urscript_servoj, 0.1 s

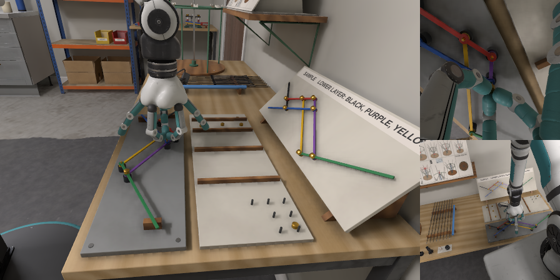R joints 10 51 114 1 15 85, 494 -75 32, 0 0 -100, -9 -100 0, 5, tips 0 -10 133, 102 -33 138, 7 8 133, -7 8 132, -102 -33 138. Torso joints 734. Camera 425 -589 320, 29 82 -49, 95 -31 4
servoj([0.1730, 0.8872, 1.9955, 0.0104, 0.2611, 1.4758])
rq_move(247)
set_thumb([0.000, -0.010, 0.133])
set_index([0.102, -0.033, 0.138])
set_middle([0.007, 0.008, 0.133])
set_ring([-0.007, 0.008, 0.132])
set_little([-0.102, -0.033, 0.138])
set_torso([0.734])

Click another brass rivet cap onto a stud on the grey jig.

servoj([0.1717, 0.9001, 1.9929, 0.0049, 0.2435, 1.4820])
rq_move(255)
set_thumb([0.000, -0.009, 0.131])
set_middle([0.005, 0.006, 0.131])
set_ring([-0.006, 0.008, 0.131])
